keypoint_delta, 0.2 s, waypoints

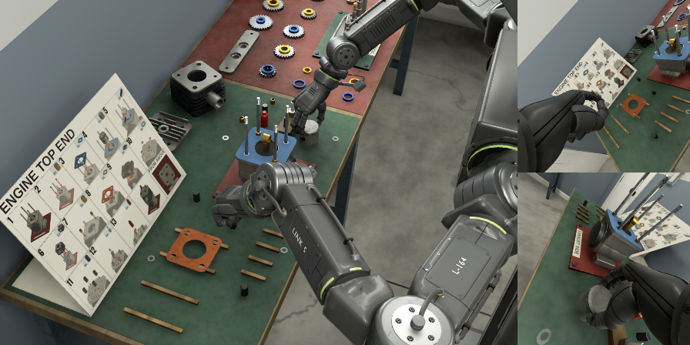R 131 1102 1188, -1 100 0, -80 -1 -60, 43, tips 13 10 105, 20 65 105, 5 66 105, -8 33 49, -18 33 45. L -28 883 705, 1 100 -1, 80 -1 -61, 0, tips 28 -65 79, 24 -92 102, 5 -34 54, -8 -32 49, -18 -32 46. Base. Camera 1954, 0 73 68, 100 -1 0

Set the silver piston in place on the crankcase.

R495462494491500488511501512t501518497i499490499m500491498r500501499l500501499 L500500500t500500500i500499500m500500500r500501500l500500500 B500500500
